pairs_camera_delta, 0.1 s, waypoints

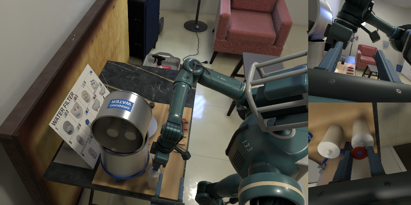R 10 243 1092, -23 68 69, -19 67 -72, 29. L 60 266 962, 18 -88 44, 98 14 -11, 62. Base. Camera 1836, 3 -73 -69

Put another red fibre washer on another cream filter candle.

R: position x=-4 y=+6 z=-5 rotation rx=-0.3 ry=-0.1 rz=+1.0 grip=-29 | L: position x=+0 y=+0 z=+0 rotation rx=+0.0 ry=+0.1 rz=-0.1 | base forward=-1 left=+0 turn_left=+0.0
